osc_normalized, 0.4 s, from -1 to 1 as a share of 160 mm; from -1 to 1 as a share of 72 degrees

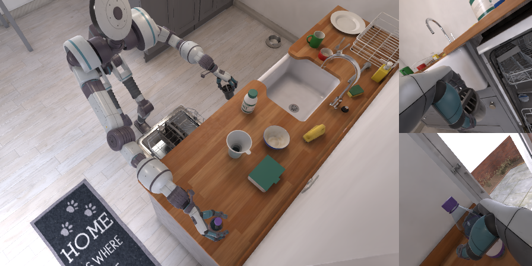R 1207 -190 832, 66 71 -25, 73 -68 0, 49, tips 21 19 153, 30 88 155, 6 89 154. L 529 566 576, 32 14 -94, -82 -45 -35, 74, tips 22 -10 154, 30 -104 155, 6 -105 154. Base. Camera 1261 -491 2147, -33 36 -87, 67 74 5

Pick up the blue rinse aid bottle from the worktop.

[0.000, 0.000, 0.000, 0.000, 0.000, 0.000, 0.39, 0.000, 0.044, 0.000, 0.000, -0.004, 0.000, 0.000, -0.040, 0.000, 0.000, 0.000, 0.000, 0.000, 0.000, 0.000, 0.01, 0.000, 0.000, 0.000, 0.000, 0.000, 0.000, 0.000, 0.000, 0.000, 0.000, 0.000, 0.000]
